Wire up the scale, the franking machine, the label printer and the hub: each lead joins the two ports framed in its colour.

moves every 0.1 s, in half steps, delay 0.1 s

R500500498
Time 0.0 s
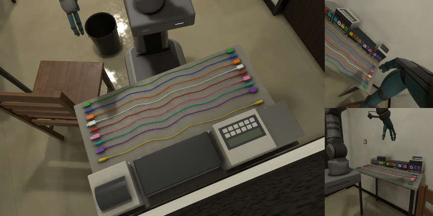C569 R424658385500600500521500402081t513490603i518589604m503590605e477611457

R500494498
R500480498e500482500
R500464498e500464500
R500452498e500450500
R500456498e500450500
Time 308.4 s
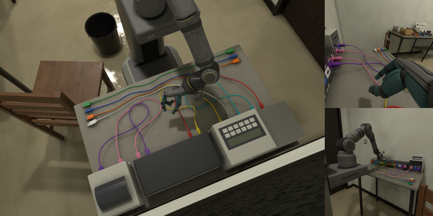C569 R489720328477580444408500539010t513523604i513555605m505536563e494629392

R375498498504542499500
R373502498504542499500
R375506496505540497500
R375510496505538497500
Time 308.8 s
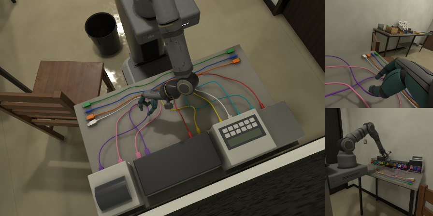C569 R466720328465582454421500561010t513523604i513555605m505536563e485630388

R375514498503538496500
R375520498503538496500
R377524497503538496500
R387528496503534496500
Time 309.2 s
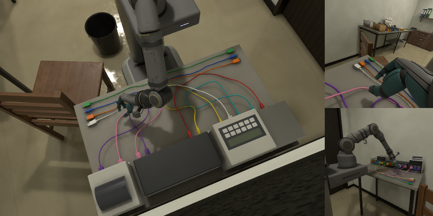C569 R444723328457583465437500578010t513523604i513555605m505536563e476636384

R399528498502530498500
R420524497500524498500
R440520497500518498500
R464512499500510500500
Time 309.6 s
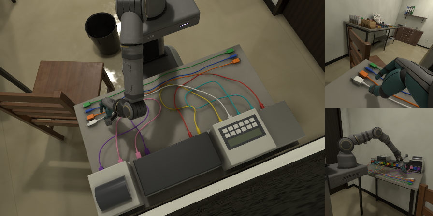C569 R428727327453584474451500587010t513523604i513555605m505536563e469643381

hold
R496500499500502500500
hold
hold
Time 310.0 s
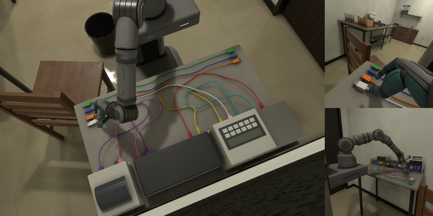C569 R423729327452585476456500590010t513523604i513555605m505536563e467647380

hold
R493508495500498500500
R485518490500494500500
R478532485500492500500
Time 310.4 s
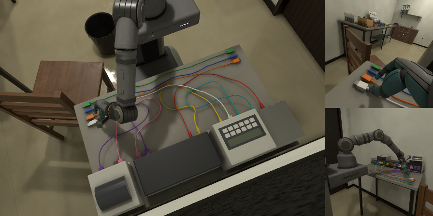C569 R422730326453585476455500589010t513523604i513555605m505536563e466648380

R476538484500492500500
R482540487
R489536492
R494526497
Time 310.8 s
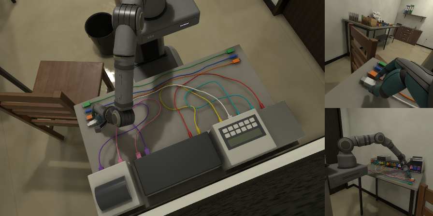C569 R419736324454585475452500588010t513523604i513555605m505536563e465653378

R498518498
hold
hold
hold
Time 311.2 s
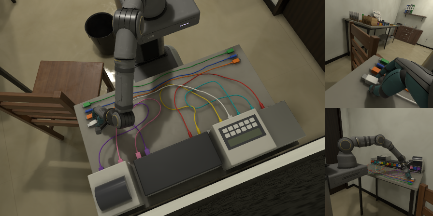C569 R419739324454585474452500588010t513523604i513555605m505536563e465657378

Rt500505500i500496500
Rt499505500
Rt499505500i500496500
Rt499502500i500499500
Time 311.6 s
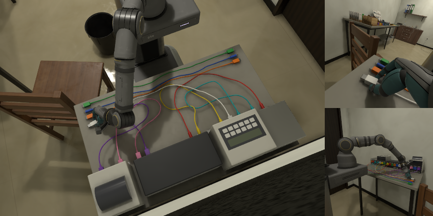C569 R419739324454585474452500587006t514525605i513553605m505536563e465657378

Rt500506498i501495498m500500499
Rt500510497i501491497m500500497
Rt500511496i501490496
Ri501490497m500500497
Rt499509497i501492498m500500497
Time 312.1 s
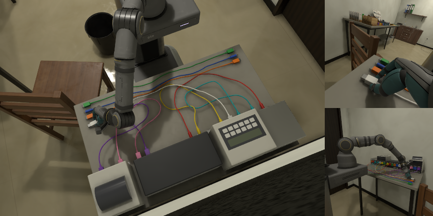C569 R419739324454585474452500587005t514527604i513551605m505537560e465657378

Rt499506499i501495499
Rt499505499i501496499m500500497
Rt500506498i501494498
R500496498500498500500t500512496i502488496
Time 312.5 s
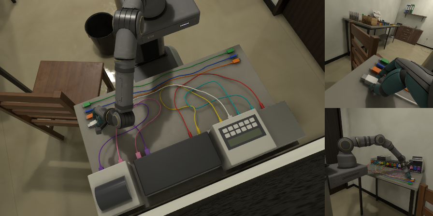C569 R419739324454585474452500588005t514527604i513552605m505537557e465657378

R503484494500494500500t501520492i503480492m500501499
R508466487500488500500t501518494i503483494m500501498e514470504
R511448479500482500500t501513496i502488496
R518434472500474500500m500500498
